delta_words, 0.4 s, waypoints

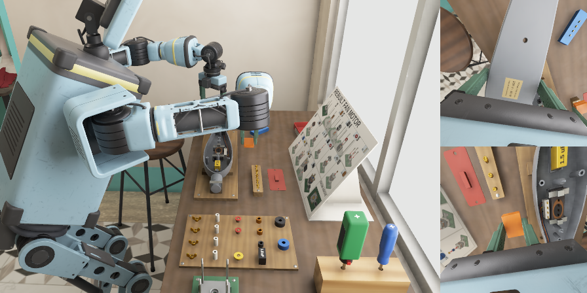R 101 636 1161, -1 100 -2, -100 -1 4, 34. L -32 590 1398, 0 100 0, 74 0 -67, 100. Base. Camera 716, 0 49 87, 100 0 0

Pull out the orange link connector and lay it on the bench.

R right 72 down 42 near 3 ccw 1 tipright 1 close 10 L up 1 tipaway 0 close 10 B500500500
